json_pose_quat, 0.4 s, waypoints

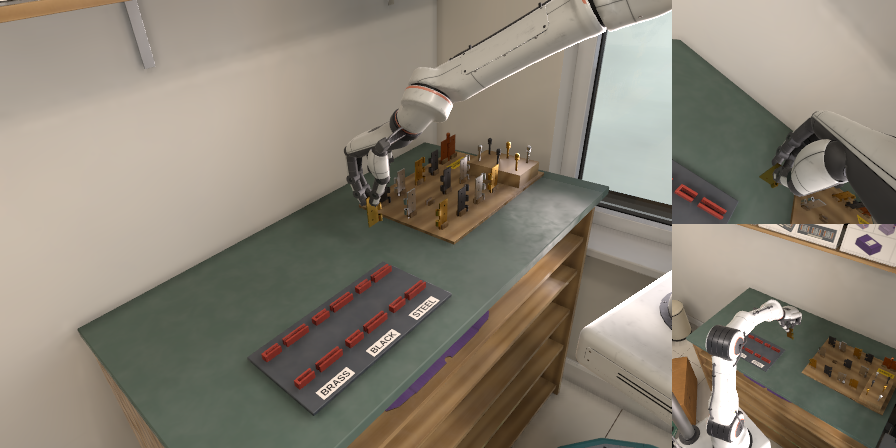R 646 278 170, 10 -3 -99, 97 24 9, 0, tips 21 58 176, 34 77 178, 9 77 178, -15 60 80, -31 59 72. Base. Camera -154 782 671, 76 -39 -51, -51 -85 -11
{"arm": {"position": [0.646, 0.278, 0.170], "rotation": [0.049, 0.616, 0.786, 0.018], "gripper": 0.000, "thumb": [0.021, 0.058, 0.176], "index": [0.034, 0.077, 0.178], "middle": [0.009, 0.077, 0.178], "ring": [-0.015, 0.060, 0.080], "little": [-0.031, 0.059, 0.072]}, "base": [0.000, 0.000, 0.000]}

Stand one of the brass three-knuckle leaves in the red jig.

{"arm": {"position": [0.588, 0.419, 0.158], "rotation": [0.054, 0.616, 0.786, 0.012], "thumb": [0.023, 0.077, 0.169], "index": [0.032, 0.067, 0.174], "middle": [0.008, 0.069, 0.173], "ring": [-0.015, 0.060, 0.079]}}
